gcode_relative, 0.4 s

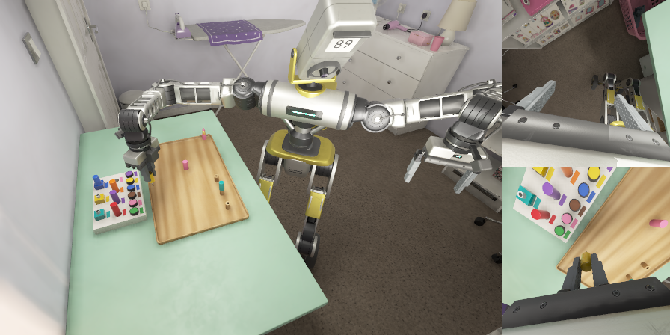R 388 -437 163, 0 1 -100, -100 0 0, 19. L 282 372 297, 0 0 -100, 0 -100 0, 110. Base. Camera 901 56 781, -71 -21 -67, -30 95 3

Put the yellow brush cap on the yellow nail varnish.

T1 G91 G1 X29.4 Y-91.5 Z-0.7 A0.2 B0.2 C13.7 S0.1
